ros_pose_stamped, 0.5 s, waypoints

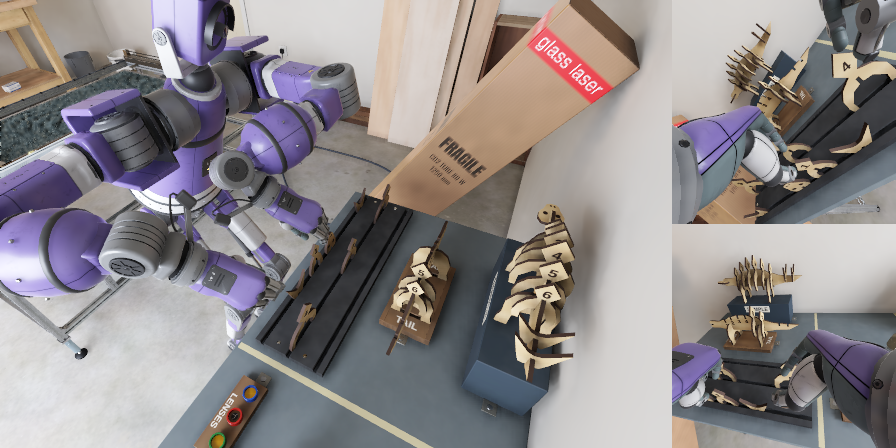R 456 -243 146, -7 60 -80, 99 -3 -12, 14, tips 15 26 124, 15 67 125, 6 43 75, -10 40 66. L 442 -89 102, 4 37 -93, -99 -12 -9, 14, tips 15 -26 125, 15 -68 125, 6 -43 74, -10 -40 66. Base. Camera 759 -493 640, -39 60 -70, 85 52 -2
right_pose: {position: {x: 0.4562, y: -0.2435, z: 0.1460}, orientation: {x: -0.693, y: -0.646, z: -0.188, w: 0.258}}
right_gripper: {position: 0.0139}
right_thumb: {thumb_x: 0.0152, thumb_y: 0.0262, thumb_z: 0.1240}
right_index: {index_x: 0.0154, index_y: 0.0669, index_z: 0.1249}
right_middle: {middle_x: 0.0061, middle_y: 0.0434, middle_z: 0.0745}
right_ring: {ring_x: -0.0098, ring_y: 0.0401, ring_z: 0.0658}
left_pose: {position: {x: 0.4418, y: -0.0888, z: 0.1025}, orientation: {x: -0.740, y: 0.645, z: 0.110, w: 0.154}}
left_gripper: {position: 0.0144}
left_thumb: {thumb_x: 0.0151, thumb_y: -0.0260, thumb_z: 0.1246}
left_index: {index_x: 0.0150, index_y: -0.0675, index_z: 0.1255}
left_middle: {middle_x: 0.0062, middle_y: -0.0433, middle_z: 0.0740}
left_ring: {ring_x: -0.0098, ring_y: -0.0402, ring_z: 0.0656}
base: {forward: 0.0000, left: 0.0000, turn_left: 0.000}

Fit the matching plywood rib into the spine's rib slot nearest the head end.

right_pose: {position: {x: 0.4564, y: -0.2433, z: 0.1451}, orientation: {x: -0.693, y: -0.645, z: -0.188, w: 0.259}}
right_gripper: {position: 0.0140}
right_thumb: {thumb_x: 0.0153, thumb_y: 0.0260, thumb_z: 0.1240}
right_index: {index_x: 0.0152, index_y: 0.0672, index_z: 0.1249}
right_middle: {middle_x: 0.0057, middle_y: 0.0434, middle_z: 0.0739}
right_ring: {ring_x: -0.0098, ring_y: 0.0399, ring_z: 0.0654}
left_pose: {position: {x: 0.4418, y: -0.0890, z: 0.0873}, orientation: {x: -0.739, y: 0.646, z: 0.111, w: 0.154}}
left_gripper: {position: 0.0094}
left_thumb: {thumb_x: 0.0151, thumb_y: -0.0320, thumb_z: 0.1245}
left_index: {index_x: 0.0150, index_y: -0.0625, index_z: 0.1255}
left_middle: {middle_x: 0.0061, middle_y: -0.0437, middle_z: 0.0740}
left_ring: {ring_x: -0.0098, ring_y: -0.0405, ring_z: 0.0655}
base: {forward: -0.0002, left: -0.0002, turn_left: 0.000}
